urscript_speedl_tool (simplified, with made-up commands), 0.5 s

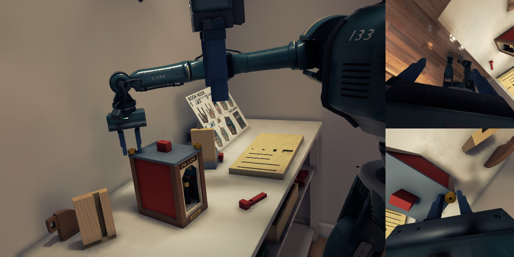R -221 319 921, 1 100 -1, -99 1 -17, 33. L 24 71 449, 0 100 0, -2 0 100, 110. Base. Camera 540, -3 28 96, 99 11 0

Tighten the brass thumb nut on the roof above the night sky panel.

right: speedl(in_tool([0.000, 0.000, 0.000, 0.01, -0.01, -1.54]), a=5)
right: rq_move(178)
left: speedl(in_tool([0.000, 0.000, 0.000, 0.00, 0.00, 0.00]), a=5)
left: rq_move(0)
set_base([0.000, 0.000, 0.000])
